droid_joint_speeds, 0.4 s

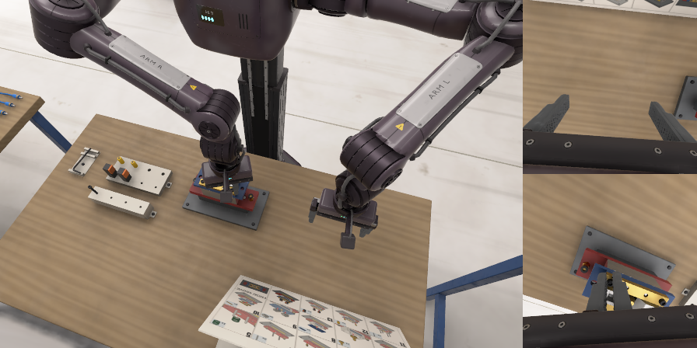R joints 98 -6 -116 87 -64 9 -25, 405 87 151, 0 0 -100, 48 -88 0, 8. L joints 111 69 -128 108 -70 1 -53, 423 362 172, 0 0 -100, 1 -100 0, 110. Torso joints 871. Base. Camera 709 287 857, -46 -18 -87, -31 95 -3

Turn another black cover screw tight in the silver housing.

[-0.22, 0.11, 0.23, -0.04, -0.25, -0.21, 1.61, 0.79, -0.01, 0.00, -0.01, -0.01, 0.02, -0.01, 0.00, 0.00, 0.005, 0.000, 0.000, 0.000]
